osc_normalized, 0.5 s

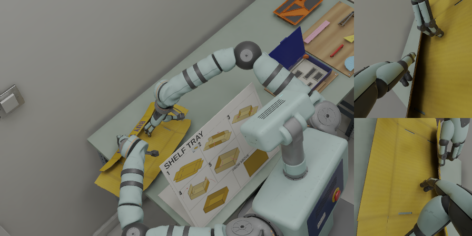R 584 -42 879, -19 -36 -91, 57 71 -40, 81, tips 13 -31 89, 18 110 90, 4 111 91. L 647 131 871, 15 19 -97, -82 57 -1, 0, tips 54 -80 67, 19 -68 88, 4 -70 94. Base. Camera -54 661 2340, 36 -43 -83, -82 -57 -6

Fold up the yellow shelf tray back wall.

[0.000, 0.000, 0.000, 0.000, 0.000, 0.000, -1.00, 0.000, 0.000, 0.000, 0.000, 0.000, 0.000, -0.001, 0.002, -0.010, 0.087, 0.040, 0.144, 0.003, 0.079, -0.128, 1.00, 0.000, 0.000, 0.000, 0.000, 0.000, 0.000, 0.000, 0.000, 0.000, 0.000, 0.000, 0.000]
